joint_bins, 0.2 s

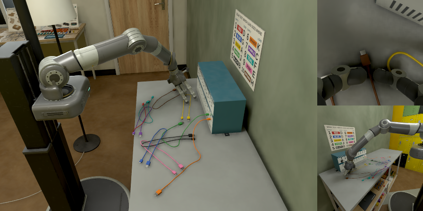R joints -20 76 35 64 128 -47 -24, 681 451 9, 31 9 -95, 35 -94 3, 9, tips 0 -17 158, 30 124 158, 0 15 160, -30 123 159. Torso joints 890. Base. Camera 510 -1015 893, 0 83 -55, 100 -4 -5

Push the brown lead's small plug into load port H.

127 130 128 126 128 128 128 15 128 128 128 128 128 128 128 128 128 128 127 129 128 128 128 128
